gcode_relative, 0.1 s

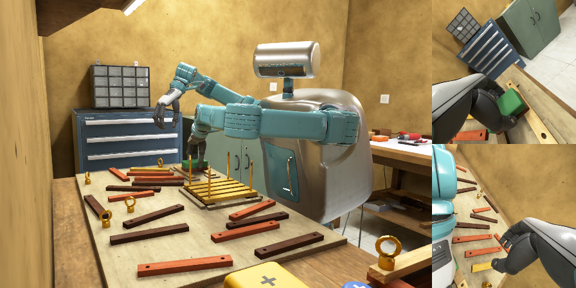R 532 -199 198, 1 0 -100, 89 45 1, 36, tips 15 21 124, 22 72 126, 4 72 126. L 430 -166 52, 0 0 -100, -11 99 0, 43, tips 14 -18 124, 20 -76 126, 4 -77 125. Base. Camera 788 960 338, -35 -92 -18, -93 36 1

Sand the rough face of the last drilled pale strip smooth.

T1 G91 G1 X0.0 Y0.0 Z0.0 A0.0 B0.0 C0.0 S36.5
T2 G91 G1 X-1.0 Y19.8 Z0.0 A0.0 B0.0 C0.0 S28.1
